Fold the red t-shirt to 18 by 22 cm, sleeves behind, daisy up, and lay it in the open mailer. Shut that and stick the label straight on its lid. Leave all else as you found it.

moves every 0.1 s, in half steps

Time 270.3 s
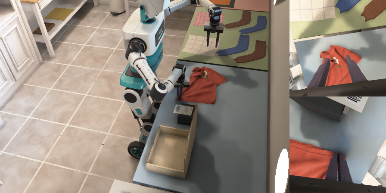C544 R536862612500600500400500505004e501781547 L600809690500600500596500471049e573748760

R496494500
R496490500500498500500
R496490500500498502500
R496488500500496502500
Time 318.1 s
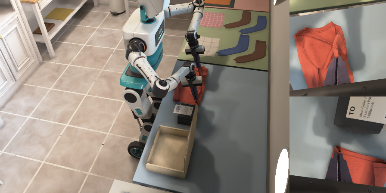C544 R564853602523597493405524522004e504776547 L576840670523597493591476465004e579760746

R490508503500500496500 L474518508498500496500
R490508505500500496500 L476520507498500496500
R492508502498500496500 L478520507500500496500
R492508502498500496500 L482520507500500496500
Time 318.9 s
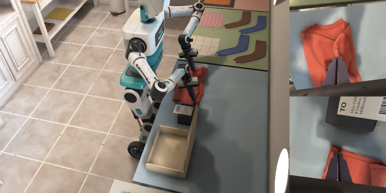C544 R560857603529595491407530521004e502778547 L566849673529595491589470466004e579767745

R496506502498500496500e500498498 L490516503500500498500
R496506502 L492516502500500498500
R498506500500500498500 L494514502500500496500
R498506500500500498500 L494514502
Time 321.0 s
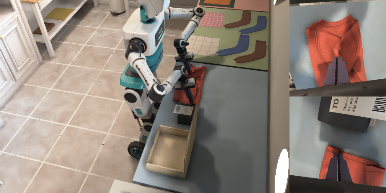C544 R557860604532594490407533518004e499782547 L561857675531595490588467466004e579773742

R490500503500496502500 L488500505500500502500
R490500503500496502500 L488500505
R490500503500496502500 L490502503502500502500
R492502502 L492502502
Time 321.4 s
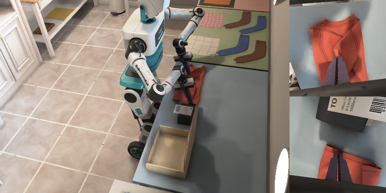C544 R555860605531595491406532515004e498782546 L559857676530595491589469466004e579773742

R494502502498498502500 L494500500500500502500
R494500500 L494500502
L496500502
R498500500
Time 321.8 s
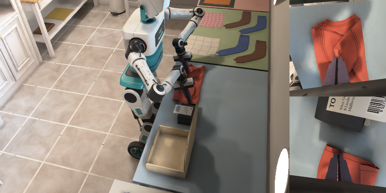C544 R554860605530595490406531514004e498782546 L558857676529595491589469466004e579774742

hold
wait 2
R500500500500498502500 L498500500500500502500
R498500500502498504505 L496500500500500502507
R496500500502498504500 L496500500502500504500
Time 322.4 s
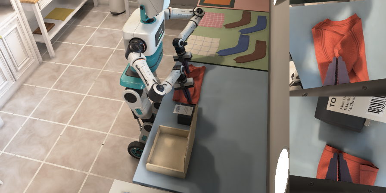C544 R553860605529595491406530514004e498782546 L558857676529595491589470466004e579774742

R494500500500498506510 L492500502502500506516
R494500502500496508500 L492500502502500508500
R494500504500496508506 L490500503502500508507
R494500502502496508500 L490500503502500506500
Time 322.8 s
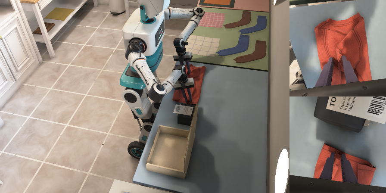C544 R552860605525597492404525512020e499782546 L556857677524597493590475465027e579773743

R494500500502496506500 L492500502500500506503
R496500500500498504500 L494500502500500506500
R496500502500498504500 L496500502
L496500502502500502500
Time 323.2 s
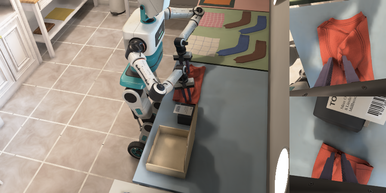C544 R551860606520598494403521510020e500781546 L554857677520598494591479465030e578773744

R496500500500500504503 L494500502502500504500
R494500500500500504500 L492500500500500504500
R492500502502498506500 L490502503500500506500
R490502505502498508500 L486502505502500508500
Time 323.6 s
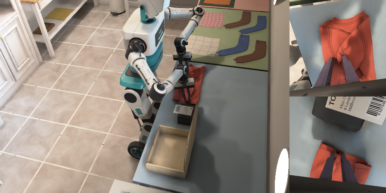C544 R550860606518598494402518509020e500781546 L553857677518598494592482465030e578773744

R488502505502498508503 L486500505502500508500
R486500505502496508497 L484500505502500508500
R486500503503496510500 L482502505503500510500
R488502503503498510500 L482502505505500510500
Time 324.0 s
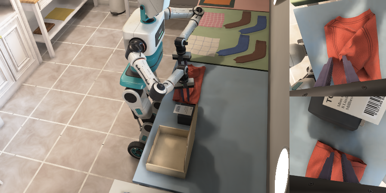C544 R547861607511599497401511507023e500781547 L549857679510599496593489465030e578773744

R488502505502498508509 L484500505502500508500
R488500505502498508500 L486500505502500508500
R490500503500498506500 L488502505502500506500
R494500500500498504500e506490500 L492502502502500504500
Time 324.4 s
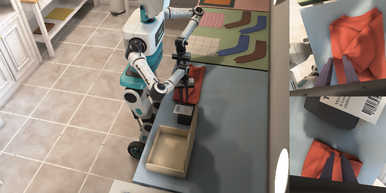C544 R545861608505600498400505506020e501781547 L546858680505600499593495465030e578773745

R496500500500498504500e504492498 L492500502500502504500
R498496500 L496494500
R498492502500498502500 L500490500500504500500
R500488500500496500500 L500488500
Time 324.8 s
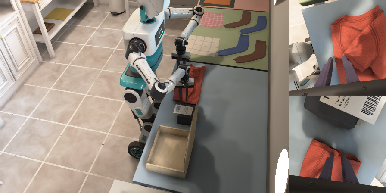C544 R544860608503600499400503504022e502779547 L545857680503600499593497463030e578773745

R500486500 L500486498500506500500e504482496
R500486500500496500500 L500484498500506500500e504482496
R502484500 L500484500502506500500
R502482500500496502500 L500482500502506500500
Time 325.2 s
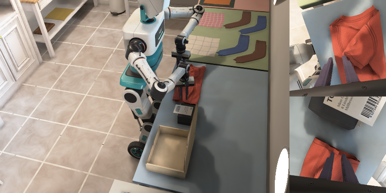C544 R544857608503600499400503502022e502778546 L545853680503600499591497459030e579770744

R500482500500494502500 L500480498500508500500
R500482500500494500500 L498478498500510500500
R502478500500494500500 L498478498500510500500
R502478500500492502500 L500478494500510500500
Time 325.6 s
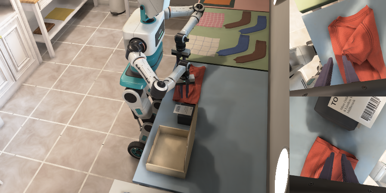C544 R544852608503600499400503497022e502776546 L545849679503600499588496453030e579767744

R502478500500492502500 L500478496500512500500
R502480498500490502500 L500478496502514500500
R502480498500486500503 L498480494502516500503
R502482500502478500500 L498482492500522500500
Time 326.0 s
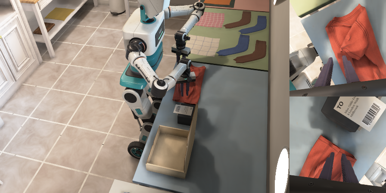C544 R545848608502600499401502489022e502773546 L545844678503600499583497444030e580764742

R502482500502472502506 L499480490500526500504
R506480498500470502500 L499480488502528500500
R508480498500470502500 L499482486502528500500
R510482497500468502500 L499482486502528500500
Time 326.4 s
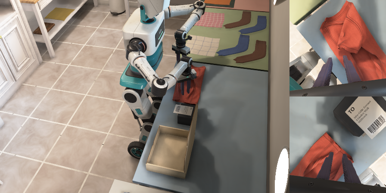C544 R546844607501600500406501467028e503771545 L544840676503600499569497428034e580760740

R510482497500468502505 L499482484500530498504
R510484495502468500500 L501482482500530498500
R512484495502466500500e502486500 L501484480502530500500
R514484493500468502500e508480501 L499484478502528500500
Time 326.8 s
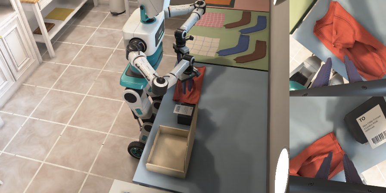C544 R548840606500600501417500444033e503769546 L544836672504600499551497414038e581757735

R516486495500468502505e510484503 L499486476500528500503
R516488495502470502500e506496504 L500488476500528500500
R516488493502472500500e504498504 L500488476502526500500
R514492493500472500500e506496504 L500490476502524498500
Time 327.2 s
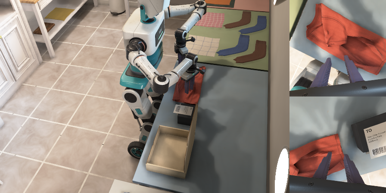C544 R551837605498600502432500427038e505767546 L544833667504600499532498405041e581755730

R516492493500474500504e508490503 L499492476500524498503
R516492495500476502500e508494503 L501494478500524500500e499490480
R514492493500478500500 L501494478500522500500
R512496495500478500500 L501494478500518500500
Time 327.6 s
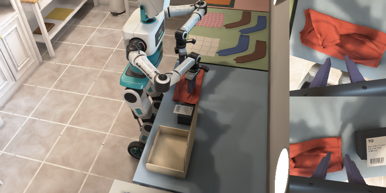C544 R555835604497600501447500415042e506765547 L544831661505600499515498401044e581753725

R514498495500480500500 L499496480500516500500
R514496495500484500500 L501498482500516500500
R512496495500486500504 L501498484500514500503
R508498496500486502500 L499498486500512500500
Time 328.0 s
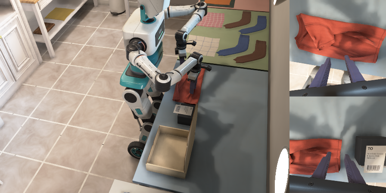C544 R557835603497600501459500409042e508765548 L544831657504600499503499400044e581753721

R508500496500488502500 L499500486500510498500
R508500498500490500500 L499500488500510498500
R508500498502490500500 L501500490500510500500
R508500498500490500500 L501500490500508500500
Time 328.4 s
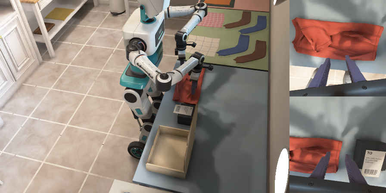C544 R559834602496600501467500406046e509765548 L544830655505600498495499400047e581753719

R506500498500492500500 L499500490500506500500
L500500494500504500500
hold
R500500500
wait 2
R502500502500498500500 B500500498
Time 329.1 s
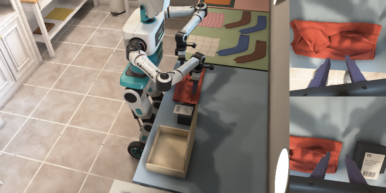C544 R560834602496600501471500404046e509765549 L544831653505600498491499400047e580753718

R504500504 L500500498 B500500495
R504500506 L498500496500502500500 B500500492
R506500506500498500500 L498500494500504500500 B500500489
R509500509500496500500 L498500492 B500500486
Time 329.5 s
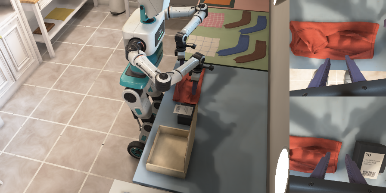C544 R559834601496600501470500405046e507765549 L544831651505600498488499401047e581753714

R511500511500496500500 L498500492500502500500 B500500483
R513500515500496500500 L498500494500502500500 B500500481
R515500519500494500500 L498500494500502500500 B500500480
R517500521500492500500 L498500496500502500500 B500500479
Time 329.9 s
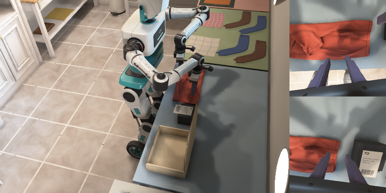C544 R558834599495600501468500405046e504765549 L542831646505600498481499402047e583753707

R519500523500492498500 L498500498500502500500 B500500478
R521500523500492498500 L500498498 B500500478
R522500525500492500500 B500500478
R522500525500492500500 B500500480
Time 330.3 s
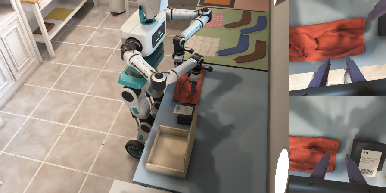C544 R557834599496600501468500405046e502765551 L539830641504600498473499404047e585753699

R521500523500492500500 B500500482
R519500523500492500500 L502500504 B500500484
R517500523500494500500 L502500504500498500500 B500500486
R517500519500494498500 L502500504 B500500489
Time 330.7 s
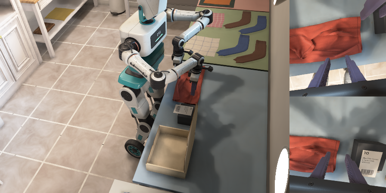C544 R558834600495600501468500405046e501766554 L538830638504600497469499405047e586753694

R513500515500494498500 L502500506500498500500 B500500492
R511500511500496500500 L502500508500496500500
R511500509500498500500 L504502508
R509500509500498500500 L504502506500498500500
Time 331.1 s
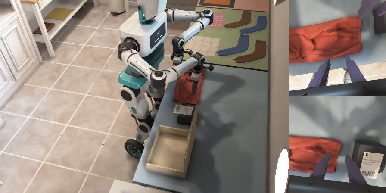C544 R559834601496600501470500405046e502766556 L538830638505600497470499405047e587753693

R504500506500498500500 L502500504500498500500
hold
R500500500
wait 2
R500502500 L498502494
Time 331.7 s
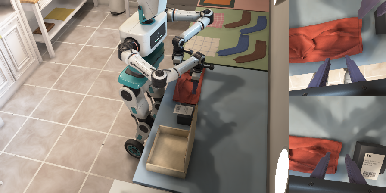C544 R560834602496600501471500404046e503766556 L538830639505600497471499404047e587753694

L495502488
R500504500 L495504484
R500504500 L495504482
R500506500502500500500 L493506478502500500500
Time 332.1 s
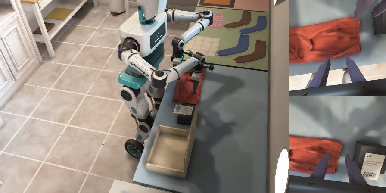C544 R560835602496600501471500404046e503766556 L537831636505600498471499404047e586754691

R500506500 L493508476
R498508500 L490510475
R498510500 L490510473500500500500
R500514500502500500500 L490514471502500500500
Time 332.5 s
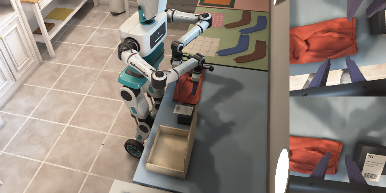C544 R560837602496600502471500404046e502767556 L536833630505600499471500404047e583755685

R500516500 L490518467
R500518500502500498500 L490520465
R500520500502500498500 L488522467500500500500
R498522500 L490526469502500500500
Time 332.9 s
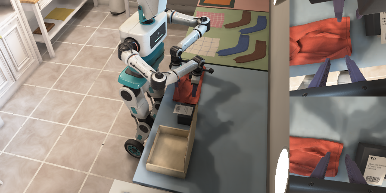C544 R560841602497600503471502404046e502769556 L533838623505600500471502404047e579758678

R500524500502500500500 L492528468502500498500
R500528500504500500500 L492532472502500498500
R498530500 L493536476502500500500
R500534500502500498500 L495540476502500500500
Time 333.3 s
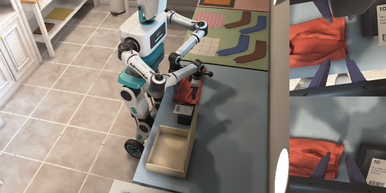C544 R560847602496600505471504404046e501772556 L531845617505600503471504404047e575762671

R502538500504500498500 L497544478502500498500
R500538498 L497546482502500498500
R500536500504500498500 L497546486502500500500
R500534502 L500540492502500500500
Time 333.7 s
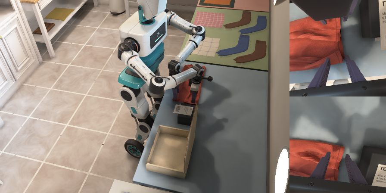C544 R560855602498600508471507405046e499777556 L531855613506600505471507405047e570768667

R498530500502500500500 L498532496
R500524500502500500500 L498526498
R502518500 L500522500500500500500
R500516500 L500516500
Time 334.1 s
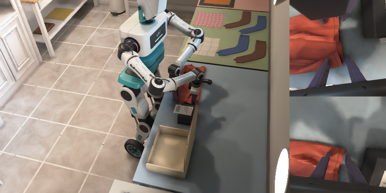C544 R560861602498600509471508405046e499780556 L531861612506600506471508405047e569771666

R500514500 L500512498
R500510500 L500510498
R500508500 L500510500
R500508500 L500508502
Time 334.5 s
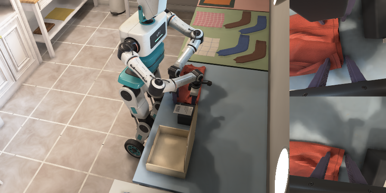C544 R560863602498600509471508405046e499781557 L531863612506600506471508405047e568773666

R500506502500500500493 L500506500500500500492
R500504502 L502504502
R500504504502500500500 L502504504502500500500
R500504504 L502504506
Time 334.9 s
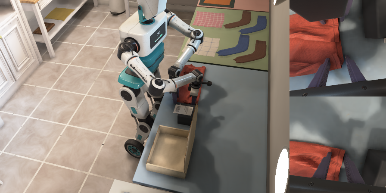C544 R560863602498600509471508405039e499781557 L531864612506600506471507405047e568773666

R500504506502500500490 L502504508504500498500
R500504508502500500490 L502504508504500498490
R500504504502500500500 L502504508504500498490
R500504504504500500500 L502504506
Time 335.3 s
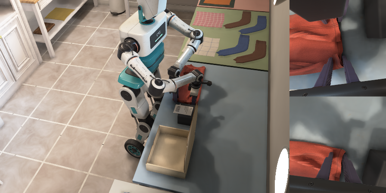C544 R560864603499599510471510405029e499781557 L531864613507599508471510405029e568773666

R500504506504500500492 L502504508504500500492
R502504508 L505504510
R503504510504500500500 L502504506504500500500
L502504506504500498500
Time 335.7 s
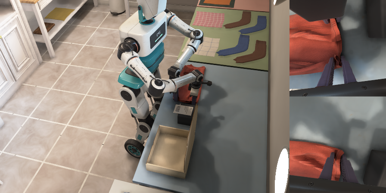C544 R561863604499599512471512405021e499782557 L531864614507599510471511405022e568773665

R500504504504500498494 L502504506504500498493
R500504506506500498500 L502504508504500498500
R500504504 L502504506504500500500
R500504504504500500500 L502504506506500500500
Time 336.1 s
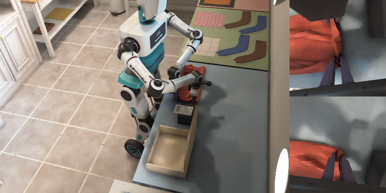C544 R561863605501599515471515405015e498782556 L531864615508599512471514405015e567773665

R500504504506500500492 L502504506506500498493
R502504506504500500492 L502504508504500498493
R502506504 L502504506
R502506506 L504506506
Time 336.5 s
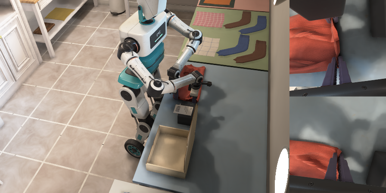C544 R561863606501598518471517406006e497783556 L532864616509598515471517406007e566773664

L504506506
R500506502
hold
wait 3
R500502502 L502502504
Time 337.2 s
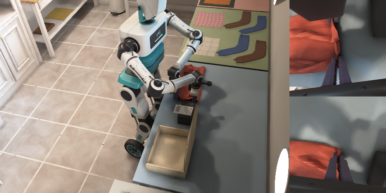C544 R561863606501598518471517406007e498783556 L532864616509598515471517406007e567773664

R500498502 L502498504
R500494504 L502494504
R500492504500500500495 L500492504
R502488502 L500488504498500500495
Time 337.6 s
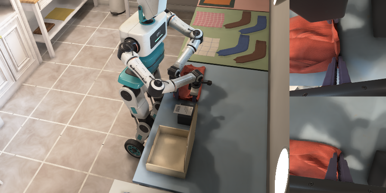C544 R561862607501598518471517406006e498783556 L532862617509598515472517406006e567772665

R502486504498500500500 L502486504
R502486506 L502486506
R500484506 L502484506500500502500
R502482508498500500500 L502482508498500502500
